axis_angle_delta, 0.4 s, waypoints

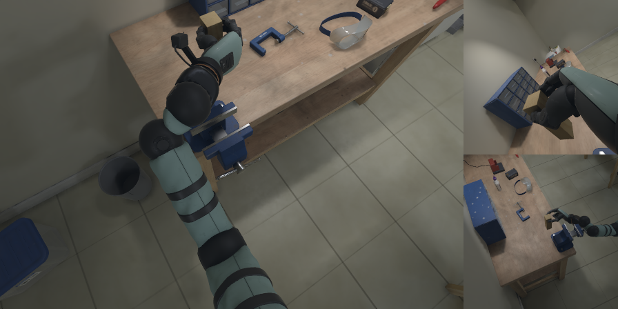R 656 -233 1162, 95 -17 -26, -18 -98 0, 32, tips 15 22 124, 22 69 125, 5 69 125, -12 42 56, -28 40 51. Base. Camera 247 -30 1540, 31 -19 -93, -53 -85 0

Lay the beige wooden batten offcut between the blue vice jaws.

position: 0.1 -0.1 0.0; gripper: 1.8; thumb: 0.4 3.5 -1.3; index: -0.1 -1.7 -0.6; middle: 0.0 -1.7 -0.7; ring: 0.0 -0.1 0.0; little: 0.0 0.0 0.0
base: -9.5 5.4 0.0
